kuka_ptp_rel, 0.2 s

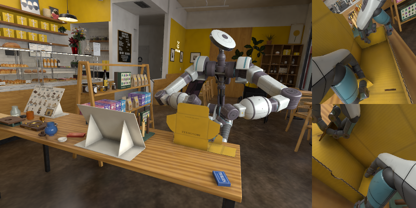R joints 66 35 -64 114 15 -93 54, 661 -101 51, 0 -27 -96, 100 6 -2, 51, tips 21 8 153, 21 107 155, 9 53 90. L joints 86 45 -81 95 83 -46 -20, 713 95 43, -2 0 -100, -43 90 1, 0, tips 25 -48 133, 28 -67 134, 9 -56 78. Torso joints 473. Base. Camera 1881 375 530, -84 -49 -21, -51 86 4

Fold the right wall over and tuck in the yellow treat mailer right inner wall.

R: PTP_REL {A1 -0.04, A2 0.02, A3 -0.13, A4 0.11, A5 -0.23, A6 -0.03, A7 -0.04}
R: GRIP(52.4)
R: SET_middle({middle_x -0.1, middle_y 1.1, middle_z 1.5})
L: PTP_REL {A1 -0.03, A2 0.10, A3 -0.07, A4 0.23, A5 -0.59, A6 0.23, A7 0.50}
